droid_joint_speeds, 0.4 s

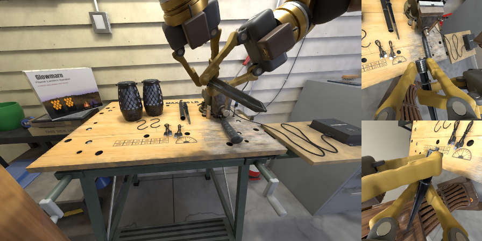R joints 85 3 96 74 131 70 -159, 379 170 206, -52 59 -61, 41 -46 -79, 10. L joints 161 20 17 141 59 28 -15, 421 206 216, 58 -2 -81, 60 -67 44, 22. Torso joints 379. Camera 158 59 252, 68 57 -46, 64 -77 -1

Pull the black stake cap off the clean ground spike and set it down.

[0.00, 0.00, 0.00, 0.00, 0.00, 0.00, 0.00, 1.00, -0.01, 0.01, -0.08, -0.07, 0.00, -0.07, -0.08, 1.00, 0.000]
